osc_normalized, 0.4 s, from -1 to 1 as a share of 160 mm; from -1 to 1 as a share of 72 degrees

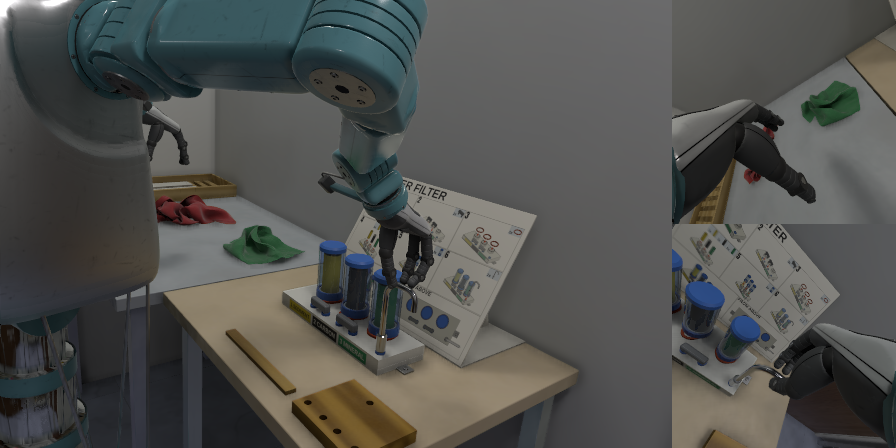R 344 -459 178, 0 0 -100, 92 -39 0, 15, tips 15 31 124, 21 61 126, 4 61 125. L 459 237 246, 0 0 -100, -100 0 0, 96, tips 15 12 123, 21 -106 124, 4 -106 125. Base. Camera -364 -775 480, 81 51 -28, 55 -83 7

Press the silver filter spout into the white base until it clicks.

[0.017, 0.001, 0.033, -0.001, -0.003, 0.017, 0.70, -0.001, 0.007, 0.003, 0.000, 0.006, 0.004, 0.000, 0.000, 0.000, 0.000, 0.000, 0.000, 0.000, 0.000, 0.000, -1.00, 0.000, 0.000, 0.000, 0.000, 0.000, 0.000, 0.000, 0.000, 0.000, 0.000, 0.000, 0.000]
